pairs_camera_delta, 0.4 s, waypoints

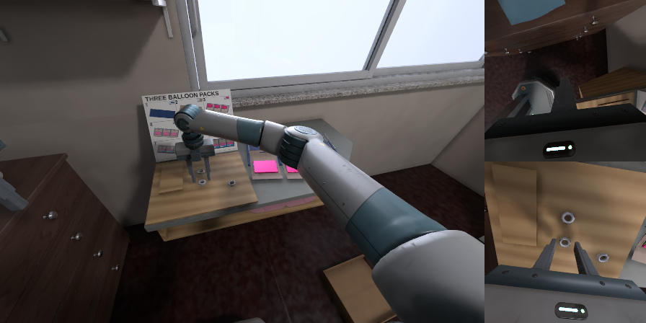R -164 65 711, 0 76 65, 97 -14 17, 46. L -527 99 413, 0 76 65, -16 -65 75, 0. Base. Head -9 40. Camera 558, 0 -76 -65

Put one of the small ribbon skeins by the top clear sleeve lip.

R: position x=-1 y=+16 z=+13 rotation rx=+0.1 ry=-0.1 rz=+0.0 | L: position x=+0 y=+0 z=+0 rotation rx=+0.0 ry=+0.1 rz=-0.1 | base forward=+0 left=+0 turn_left=+0.0
